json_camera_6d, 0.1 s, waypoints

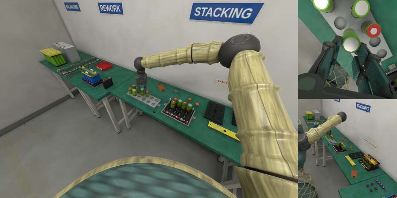R -55 -69 816, 0 71 70, 100 -6 5, 31. Camera 644, 0 -71 -70
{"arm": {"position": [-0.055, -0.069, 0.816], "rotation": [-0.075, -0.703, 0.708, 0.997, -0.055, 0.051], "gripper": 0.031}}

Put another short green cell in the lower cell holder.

{"arm": {"position": [0.012, -0.064, 0.780], "rotation": [-0.072, -0.699, 0.712, 0.997, -0.055, 0.047], "gripper": 0.022}}
